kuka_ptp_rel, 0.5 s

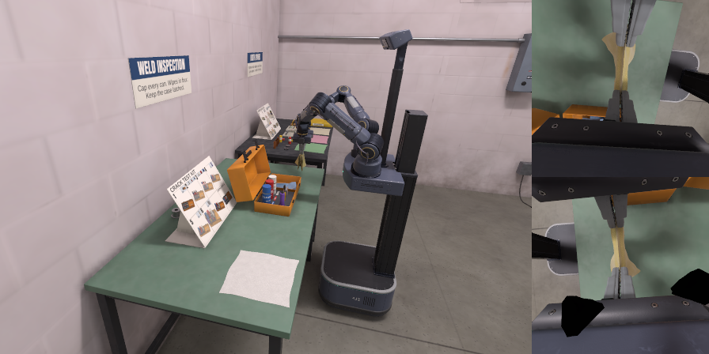R joints 43 45 55 105 -43 54 -60, 453 -165 183, 0 37 -93, 100 2 0, 2. L joints -14 56 31 88 -46 58 -24, 451 -76 181, 1 -10 -99, -100 -1 0, 2. Torso joints 593. Base. Camera 215 1754 804, 23 -89 -40, -97 -26 2

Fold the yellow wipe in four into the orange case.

R: PTP_REL {A1 -0.74, A2 -0.86, A3 0.70, A4 -0.33, A5 0.98, A6 0.92, A7 0.52}
R: GRIP(2.9)
L: PTP_REL {A1 0.51, A2 -1.40, A3 0.50, A4 0.29, A5 0.76, A6 0.96, A7 -0.75}
L: GRIP(3.4)
